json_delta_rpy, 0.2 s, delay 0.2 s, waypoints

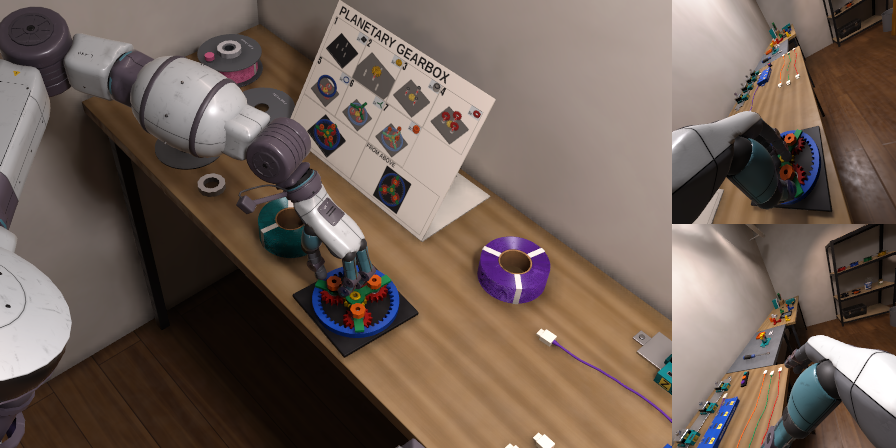R 646 -413 273, 77 14 -62, 16 -99 -2, 119, tips 21 -14 152, 30 130 154, 6 130 155. L 676 208 59, 0 0 -100, -59 81 0, 31, tips 21 -32 154, 34 -84 155, 9 -84 155. Base. Camera 318 -625 1143, 27 63 -72, 92 -39 0

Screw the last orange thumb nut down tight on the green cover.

{"right": {"position": {"x": 0.4, "y": 0.4, "z": 0.3}, "thumb": {"thumb_x": -0.1, "thumb_y": 0.0, "thumb_z": 0.0}, "middle": {"middle_x": -0.1, "middle_y": 0.0, "middle_z": 0.0}}, "left": {"position": {"x": -0.9, "y": 0.7, "z": -0.3}, "rotation": {"roll": -0.2, "pitch": -0.5, "yaw": 15.5}, "thumb": {"thumb_x": 0.2, "thumb_y": 0.0, "thumb_z": 0.1}, "index": {"index_x": -0.2, "index_y": -0.7, "index_z": -0.4}, "middle": {"middle_x": -0.6, "middle_y": 0.6, "middle_z": -0.9}}, "base": {"forward": -0.1, "left": -0.3, "turn_left": 0.0}}
